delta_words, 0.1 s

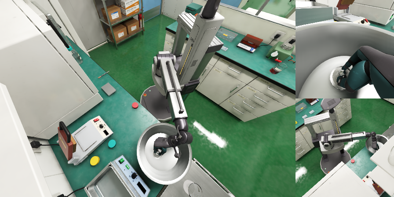R 65 768 21, -15 86 -49, -93 5 37, 3, tips 16 30 122, 16 63 122, 7 33 70, -8 29 64, -17 31 56. Camera 1646, 0 87 49, 100 0 0

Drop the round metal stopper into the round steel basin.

R up 10 open 1t501499499i500501500m500500500r501500500l501500501
